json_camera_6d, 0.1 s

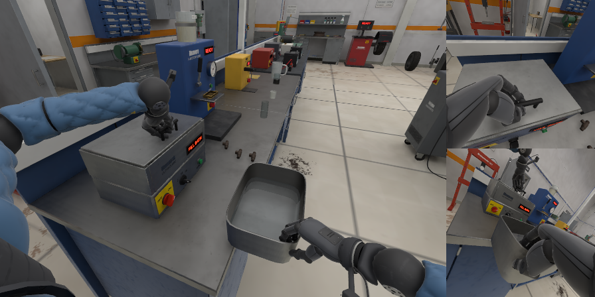R 171 250 525, -34 62 71, -44 -77 46, 11, tips 18 34 123, 25 64 125, 6 58 125, -13 56 121. L -177 -70 691, 38 37 84, 91 -1 -41, 0, tips 17 -45 121, 25 -63 125, 6 -50 123, -13 -56 123. Head 36 32. Camera 567, 0 -84 -54
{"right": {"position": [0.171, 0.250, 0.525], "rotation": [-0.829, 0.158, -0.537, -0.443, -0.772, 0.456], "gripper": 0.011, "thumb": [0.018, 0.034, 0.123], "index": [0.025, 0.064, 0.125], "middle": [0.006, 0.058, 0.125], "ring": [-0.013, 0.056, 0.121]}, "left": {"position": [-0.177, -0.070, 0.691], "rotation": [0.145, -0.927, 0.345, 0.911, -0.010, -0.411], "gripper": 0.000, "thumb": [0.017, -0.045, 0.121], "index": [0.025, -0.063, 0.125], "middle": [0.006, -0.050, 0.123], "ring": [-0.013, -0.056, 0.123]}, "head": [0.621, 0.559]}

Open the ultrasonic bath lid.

{"right": {"position": [0.174, 0.249, 0.522], "rotation": [-0.827, 0.162, -0.539, -0.445, -0.775, 0.449], "gripper": 0.000, "thumb": [0.020, 0.064, 0.109], "index": [0.024, 0.048, 0.119], "middle": [0.006, 0.046, 0.118], "ring": [-0.013, 0.055, 0.120]}, "left": {"position": [-0.152, -0.067, 0.680], "rotation": [0.134, -0.929, 0.346, 0.912, -0.021, -0.409], "gripper": 0.000, "thumb": [0.021, -0.068, 0.108], "index": [0.023, -0.039, 0.116], "middle": [0.006, -0.043, 0.119], "ring": [-0.012, -0.047, 0.119]}, "head": [0.622, 0.560]}
